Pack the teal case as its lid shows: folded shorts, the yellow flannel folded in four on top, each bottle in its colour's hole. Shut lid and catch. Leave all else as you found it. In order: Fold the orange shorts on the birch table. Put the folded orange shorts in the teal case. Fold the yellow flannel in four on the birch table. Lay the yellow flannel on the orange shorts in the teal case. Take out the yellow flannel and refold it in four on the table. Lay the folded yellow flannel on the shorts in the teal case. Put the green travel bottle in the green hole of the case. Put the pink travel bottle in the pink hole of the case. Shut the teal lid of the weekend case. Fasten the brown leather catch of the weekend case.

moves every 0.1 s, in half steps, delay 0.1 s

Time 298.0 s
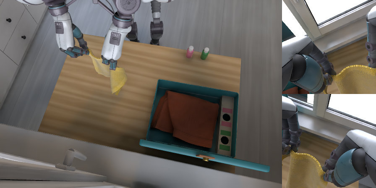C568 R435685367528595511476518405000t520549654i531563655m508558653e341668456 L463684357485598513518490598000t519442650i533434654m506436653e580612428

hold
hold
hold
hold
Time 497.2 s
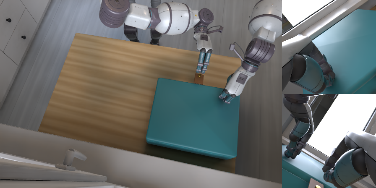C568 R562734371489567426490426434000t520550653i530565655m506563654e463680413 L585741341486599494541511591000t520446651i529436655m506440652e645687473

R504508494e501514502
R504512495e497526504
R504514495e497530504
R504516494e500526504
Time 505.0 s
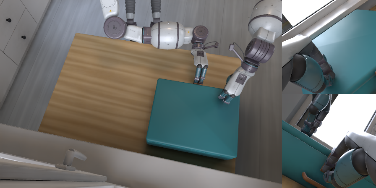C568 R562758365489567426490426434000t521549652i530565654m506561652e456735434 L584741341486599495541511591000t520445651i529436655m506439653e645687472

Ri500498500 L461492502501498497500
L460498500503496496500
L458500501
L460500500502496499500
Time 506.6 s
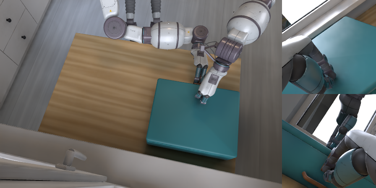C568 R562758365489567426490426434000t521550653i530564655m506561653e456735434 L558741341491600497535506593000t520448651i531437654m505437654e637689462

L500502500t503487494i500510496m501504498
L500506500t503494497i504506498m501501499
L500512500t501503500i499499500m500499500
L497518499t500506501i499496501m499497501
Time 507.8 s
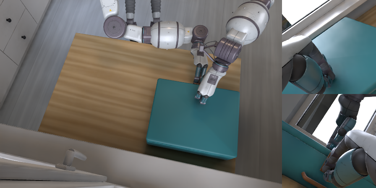C568 R562758366489567426490425434000t520550653i530565655m506563653e456735435 L557742341490599496535507593000t516446649i526438653m505439652e637690461

L504548498
Li503519491
Li501520490
L502550499504500498500t507473488i500521490m501509496
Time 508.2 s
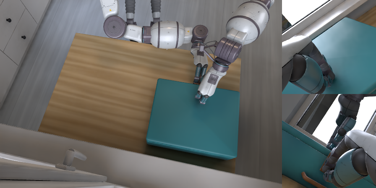C568 R562758366489567426490425434000t520550653i530565655m506563654e456735434 L558742341490599496535508593000t518445650i528438654m506438652e637690462

L500548500t507473488
hold
hold
hold
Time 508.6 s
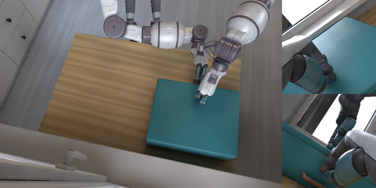C568 R562758366489567426490425434000t520550653i530565655m506563654e456735434 L558741341491599495535508593000t519444650i530438654m506438652e637690462

hold
R501506493
R500506491
R499506489
R501504488
hold
R501506488
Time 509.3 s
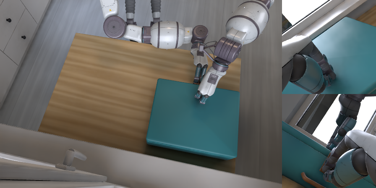C568 R562758365489567426490425434000t520550653i530565655m506561653e456735434 L558741341491599495535508593000t519444650i530438654m506438652e637690462

hold
R500506487i499497499
hold
R500506487
R497506486
hold
R496506484
Ri500499500
R497508481
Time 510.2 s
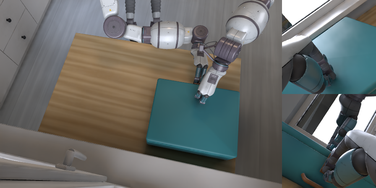C568 R562757365489567426490426434000t520549653i530563654m506559651e456735434 L558741341491599495535508593000t519444650i530438654m506438652e637690462

R497508481
hold
R496508479 L499550498
hold
R495508478t500504498i500501500
Rm499506503
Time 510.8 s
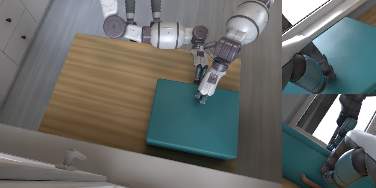C568 R562757364489567426490426434000t520548654i530562654m506558651e456735434 L558741341491599495535508593000t519444650i530438654m506438652e637690462

R494508479
Rt500504499m499507504
hold
hold
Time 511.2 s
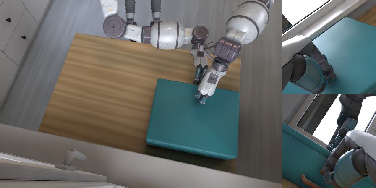C568 R562757364489567426490426434000t520548653i530562654m506556650e456734434 L558741341491599495535508593000t519444650i530438654m506438652e637690462

R494510480
Rt501504499
R494510480
R494510479m499509505
Ri501501500
R493510477e496492493
R494510476t500503498
R494512476m498510506
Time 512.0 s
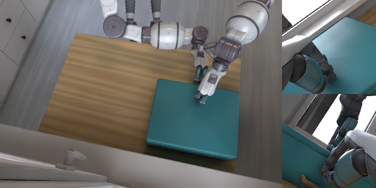C568 R562757363489567426490426434000t521547653i531563654m507554648e456734434 L558741341491599495535508593000t519444650i530438654m506438652e637690462

R494512476 L500552500
hold
R492512475
R492514475t500504499i499501501
R493514472m498512507
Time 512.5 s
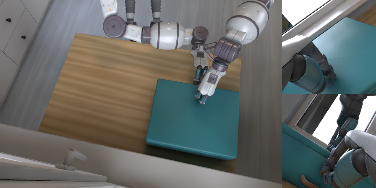C568 R562757363489567426490426434000t521546652i531562653m506553647e456733433 L558741341491599494535508593000t519444650i530438654m506437653e637690462

Rt500504499
R493514472
R493514472
R492514471t501504499 L501554502
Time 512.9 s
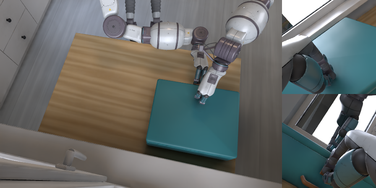C568 R562757362489567426490426434000t521546653i530561653m506553647e456733433 L558741340491599494535509593000t519444650i530438654m506437653e637690462

R492514471 L501554502
R492516471
R491516469t500504499i501503501
Rt501510497i500499499m498511507
R492516466t502523492i500491496m499507505
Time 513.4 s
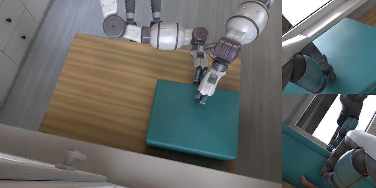C568 R562757362490567426490426434000t521546653i530560653m507552647e455733433 L557741340491599494535509593000t519443650i530437654m506437653e637690462

Rt502524491i499491496m499507505 L501556502
R493518468t501519494i499494498m499509506
R492516471t500514496i499498499m499510507
R493516468t500509498i500500501
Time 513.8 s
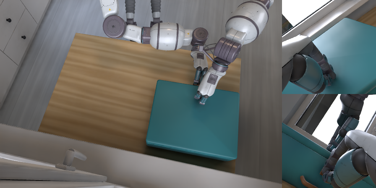C568 R561757361489567426490426434000t522548653i530558653m507551646e456733433 L557741340491599493535509593000t519443650i530437654m506437653e637690461

R492516466t499507499i500501501m499511508
hold
Rt499508498
R493518470t500509498
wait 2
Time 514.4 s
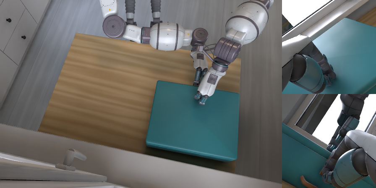C568 R561757360489567426490426434000t522546654i530558653m507551647e455733433 L557741340491599493535510593000t519443650i530437654m506437653e637690461

R494518476
R496518484
R497518495m499510507
R500518504t500510497e498502501
R502516513t500506498i500501499m499509505
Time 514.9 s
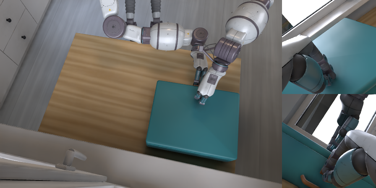C568 R561757361489567426490426434000t522548654i530561654m507554649e455734434 L557741340491599493535509593000t519443650i530437654m506437653e637690461

R503510519
R506506524t501507498i500498499
R508504525t501511497i499495498m500499500 L503554505
R511504526t501511497i499494498
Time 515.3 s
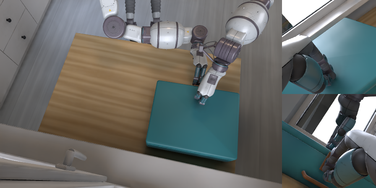C568 R562758366489567426490425434000t521550653i530564654m506563654e455735434 L557741340491599494535509593000t519443650i530437654m506437653e637690461

R510502524i499493498e505500502
R508500525t502508497i500495498m500499499
R507498523t501502499i500498499m500501500
R507500519t501500500i501500500
